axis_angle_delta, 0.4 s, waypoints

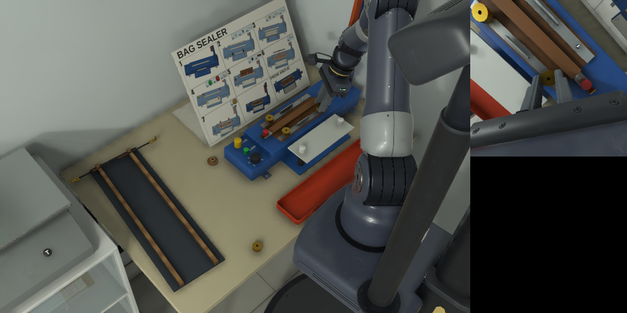R 406 -280 93, 17 24 -96, 81 -58 0, 22. Base. Camera -176 714 1185, 44 -47 -76, -73 -68 0

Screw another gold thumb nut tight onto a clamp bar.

position: 0.0 0.0 -0.6; rotation: -0.13 0.42 -0.90 0.4; gripper: 3.6
